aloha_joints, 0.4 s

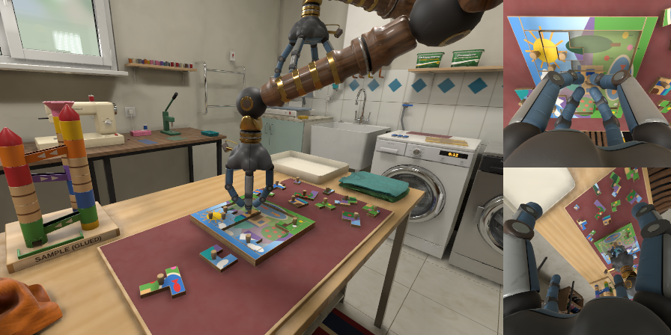R joints 68 87 -83 110 90 -98 -48, 599 -399 440, 0 0 -100, 0 100 0, 195, tips 0 -110 179, 109 0 179, 0 109 179, -109 0 179. L joints -70 72 112 78 -76 -66 108, 619 -92 75, 0 0 -100, 54 -84 0, 22, tips 0 21 179, 21 0 179, 0 -21 179, -20 0 179. Torso joints 480. Camera 261 460 388, 51 -80 -30, -84 -54 3
[-1.218, 1.260, 1.952, 1.355, -1.323, -1.156, 1.888, 0.11, 0.000, 0.021, 0.179, 0.021, 0.000, 0.179, 0.000, -0.021, 0.179, -0.020, 0.000, 0.179, 1.183, 1.518, -1.447, 1.927, 1.567, -1.715, -0.830, 1.00, 0.000, -0.110, 0.179, 0.109, 0.000, 0.179, 0.000, 0.109, 0.179, -0.109, 0.000, 0.179, 0.480]

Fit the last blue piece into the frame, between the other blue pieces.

[-1.213, 1.264, 1.983, 1.555, -1.247, -1.185, 1.686, 0.11, 0.000, 0.021, 0.179, 0.021, 0.000, 0.179, 0.000, -0.021, 0.179, -0.021, 0.000, 0.179, 1.182, 1.519, -1.447, 1.927, 1.567, -1.715, -0.830, 1.00, 0.000, -0.110, 0.179, 0.109, 0.000, 0.179, 0.000, 0.109, 0.179, -0.109, 0.000, 0.179, 0.479]
